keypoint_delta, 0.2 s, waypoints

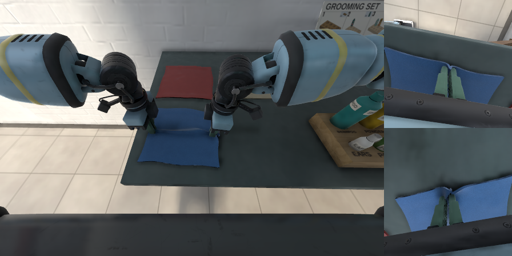R 72 366 246, -9 100 1, -8 0 -100, 6. L -139 368 258, 9 100 0, 7 0 100, 4. Base. Head 0 54. Camera 384, 0 81 58, 100 0 0

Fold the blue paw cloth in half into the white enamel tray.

R501503499500500496501500505 L500501500500500496500500505 B500500500
